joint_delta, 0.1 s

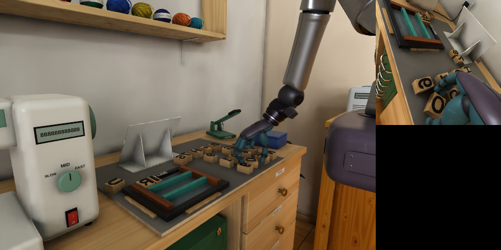R joints 43 47 5 117 -102 -34 29, 417 -140 795, 0 0 -100, 79 62 0, 51, tips 15 14 125, 24 80 125, 7 80 126, -10 41 66, -21 39 60. Torso joints 685. Base. Camera 63 521 1062, 69 -70 -20, -72 -70 -1

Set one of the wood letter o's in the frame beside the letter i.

R499501501500502501499492t500506500i500495500m500494500r500500500l500500499 B500500500
